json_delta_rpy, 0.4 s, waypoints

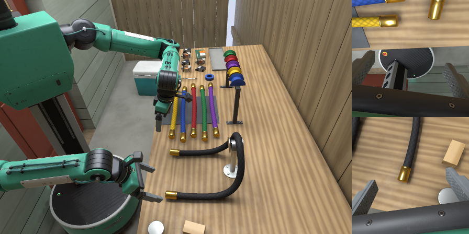R 703 166 157, 24 61 -76, 93 -36 1, 110. L 465 366 165, -17 -11 -98, 58 -81 -1, 110. Camera 1138 -1 828, -64 41 -65, 60 80 -8

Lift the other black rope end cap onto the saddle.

{"done": true}
